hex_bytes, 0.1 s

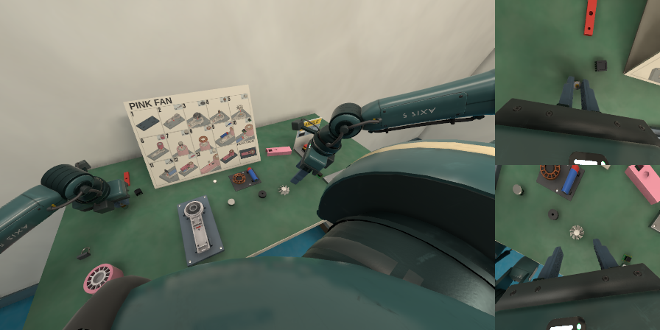R 158 392 358, -27 95 14, 43 -1 90, 58. L -407 472 301, -15 93 35, 91 -1 41, 15. Base. Camera 501, 0 71 71, 100 0 0

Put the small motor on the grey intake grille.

80080080080080080079184380E74D800800800FED800800800
